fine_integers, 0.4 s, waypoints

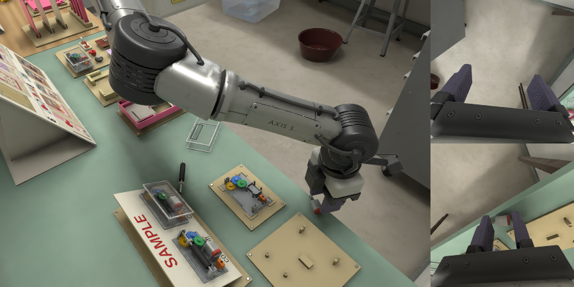R 626 -124 37, 0 0 -100, 91 -41 0, 33. L 625 384 253, 0 0 -100, 0 -100 0, 94. Camera 786 -500 571, -56 41 -72, 62 79 -3
62607,-12425,3650,26397,17009,-6,3296,62547,38373,25293,31412,10,0,9400

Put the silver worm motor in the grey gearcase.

62626,-12420,2390,26366,16986,7,3296,62522,38397,25291,31413,10,-3,9400
